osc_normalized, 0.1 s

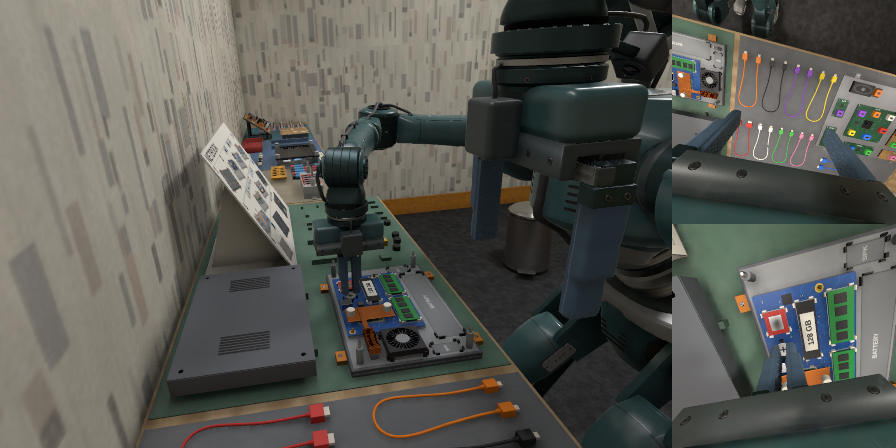R 469 -37 44, 0 0 -100, -100 0 0, 8. L 398 325 266, 0 0 -100, 0 100 0, 110. Base. Camera 570 576 407, -12 -92 -37, -99 15 -5

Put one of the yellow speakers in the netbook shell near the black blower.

[-0.038, -0.076, 0.019, -0.001, 0.001, -0.083, 0.42, 0.000, 0.000, 0.000, 0.000, 0.000, 0.000, -1.00, 0.000, 0.000, 0.000]
